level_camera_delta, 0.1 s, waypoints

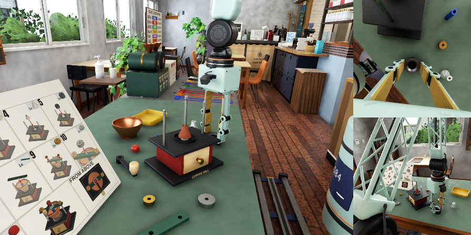R 143 341 799, 0 100 0, -61 0 79, 57. Camera 380, 1 34 94, 100 -2 0

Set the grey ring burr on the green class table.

R500500500500499500519
